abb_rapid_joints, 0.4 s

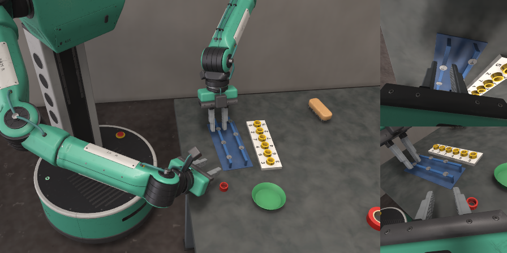R joints 67 22 -76 50 -44 66 -88, 738 -38 47, -9 90 -43, 100 9 -1, 38. L joints 89 35 -107 100 73 -57 39, 635 109 36, 29 -18 -94, 53 85 0, 26. Torso joints 640. Camera 1218 -604 889, -51 52 -68, 70 71 2
T_ROB_R: MoveAbsJ [67.2,21.5,-75.9,50.5,-43.7,65.8,-88.5], vmax, fine, tool0;
T_ROB_R: g_MoveTo 37.6;
T_ROB_L: MoveAbsJ [89.5,34.9,-106.6,100.4,73.2,-57.3,39.5], vmax, fine, tool0;
T_ROB_L: g_MoveTo 26.1;
Set_torso [640.2];

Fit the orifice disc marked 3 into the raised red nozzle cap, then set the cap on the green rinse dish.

T_ROB_R: MoveAbsJ [66.7,20.9,-75.2,49.0,-45.1,53.2,-82.0], vmax, fine, tool0;
